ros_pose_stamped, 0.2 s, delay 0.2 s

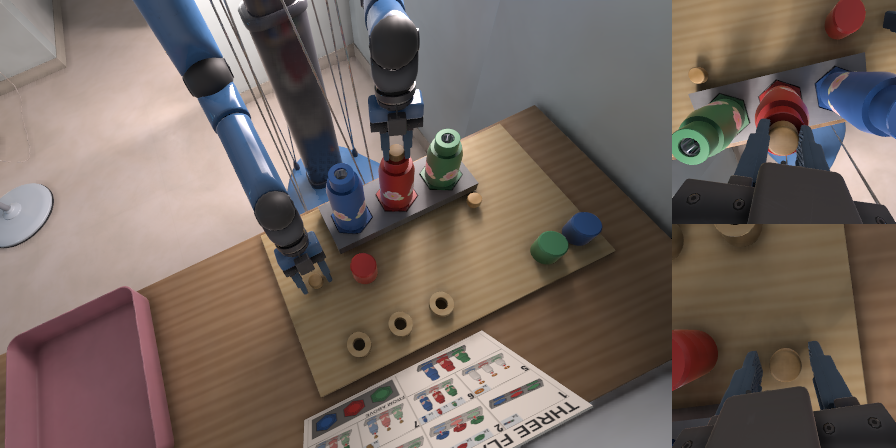R 537 -202 48, 39 1 -92, 2 -100 0, 52. L 427 68 229, 16 -7 -98, -40 -92 0, 31. Base. Camera 824 -144 829, -45 5 -89, 40 90 -15
right_pose: {position: {x: 0.5373, y: -0.2015, z: 0.0480}, orientation: {x: -0.980, y: -0.012, z: -0.200, w: 0.001}}
right_gripper: {position: 0.0515}
left_pose: {position: {x: 0.4272, y: 0.0683, z: 0.2288}, orientation: {x: 0.975, y: -0.204, z: 0.085, w: 0.017}}
left_gripper: {position: 0.0310}
base: {forward: 0.0000, left: 0.0000, turn_left: 0.000}

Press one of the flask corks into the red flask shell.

right_pose: {position: {x: 0.5365, y: -0.2016, z: 0.0488}, orientation: {x: -0.980, y: -0.012, z: -0.201, w: 0.001}}
left_pose: {position: {x: 0.4269, y: 0.0676, z: 0.2349}, orientation: {x: 0.975, y: -0.204, z: 0.084, w: 0.017}}
left_gripper: {position: 0.0182}
base: {forward: 0.0000, left: 0.0002, turn_left: 0.000}
